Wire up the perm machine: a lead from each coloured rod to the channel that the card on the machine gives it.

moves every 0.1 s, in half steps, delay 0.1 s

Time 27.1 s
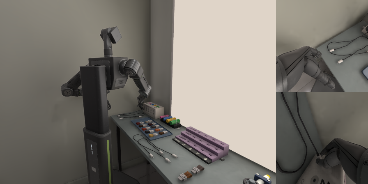C511 R515628647548583527446504584003t514528604i513549606m506537555r492535549l482535544e518553553 L429607602559575470522450416081t513510603i518411604m503410605r489410602l476412586e346550553

R498500497522502458500t499510497i502489496m500500499e469524487
R498502497522502461500t499511496i502487495l500500499
R502500499515500473500t500513496i502487495m500501499e478506500
R507500500i502486495
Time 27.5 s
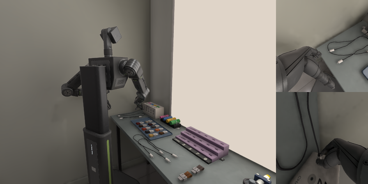C511 R515628647566566536448506585003t514528604i513549606m506537554r492536547l481535543e514558550 L429607602559575470522450416081t513510603i518411604m503410605r489410602l476412586e346550553

hold
Rt499513495
R507496500502500499500
hold
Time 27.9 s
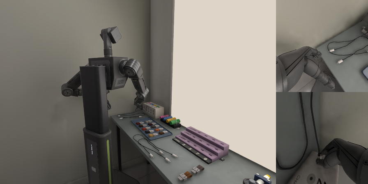C511 R515628648568563538448506585003t514528604i513549606m506538553r492536547l481535543e512558550 L429607602559575470522450416081t513510603i518411604m503410605r489410602l476412586e346550553

hold
hold
hold
R512498499t499518493i504479491
R517500500t499522491i504476489
